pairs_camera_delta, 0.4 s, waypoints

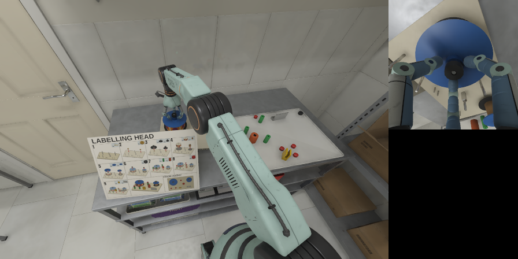R -114 -80 860, 0 65 76, 83 -42 36, 39, tips 0 -27 147, 23 14 147, -24 14 146. Base. Head -12 50. Camera 1564, 0 -65 -76

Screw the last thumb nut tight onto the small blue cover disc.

position x=+40 y=-37 z=-35 rotation rx=+0.1 ry=-4.6 rz=-5.3 grip=+1 thumb thumb_x=+0 thumb_y=-1 thumb_z=+0 index index_x=+1 index_y=+0 index_z=+0 middle middle_x=+0 middle_y=+0 middle_z=+0 | base forward=+0 left=+0 turn_left=+0.0
